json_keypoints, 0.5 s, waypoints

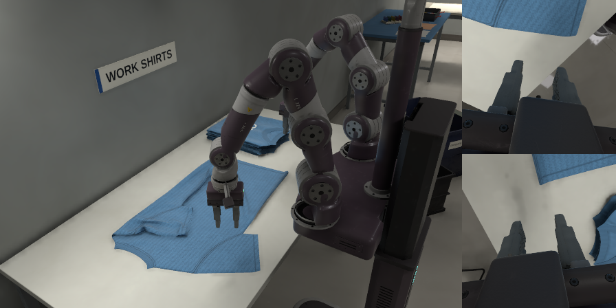R 352 -268 200, 1 0 -100, 100 0 1, 40. L 265 314 199, 0 0 -100, -87 -50 0, 40. Base. Camera -231 988 904, 50 -71 -50, -83 -56 -4
{"right": {"points": [351.1, -267.8, 319.7, 322.2, -267.6, 199.5, 381.9, -267.9, 199.9]}, "left": {"points": [265.9, 313.8, 318.9, 239.4, 298.6, 199.0, 291.5, 328.5, 198.8]}, "base": [0.0, 0.0, 0.000]}

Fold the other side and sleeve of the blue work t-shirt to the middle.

{"right": {"points": [362.5, -246.1, 174.7, 338.1, -245.2, 53.4, 397.7, -245.5, 56.1]}, "left": {"points": [239.3, 243.3, 175.5, 213.2, 227.5, 55.6, 264.1, 259.3, 55.4]}, "base": [0.1, 0.0, 0.000]}
